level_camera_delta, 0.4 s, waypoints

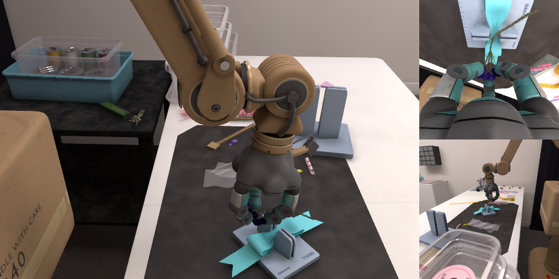R 79 447 480, -11 99 -7, 11 -6 -99, 24, tips 0 -21 119, 19 11 119, -20 12 120. Camera 558, 0 54 84, 100 0 0

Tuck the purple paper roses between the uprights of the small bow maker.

R500518493499500501485t500502499i496499498m506497496
